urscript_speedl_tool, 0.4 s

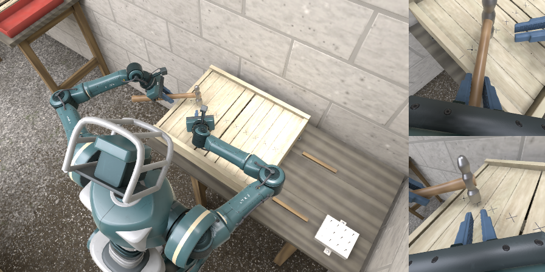R -71 1120 780, -5 48 87, 100 0 6, 16. L -199 1115 861, 57 82 -1, -3 1 -100, 21. Base. Camera 1287, -4 86 51, 100 5 0

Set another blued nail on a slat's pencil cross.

speedl(in_tool([0.000, 0.000, 0.000, 0.00, 0.00, 0.00]), a=5) # right
rq_move(219) # right
speedl(in_tool([0.078, 0.000, -0.055, 0.00, 0.46, -0.01]), a=5) # left
rq_move(255) # left
set_base([0.000, 0.000, 0.000])
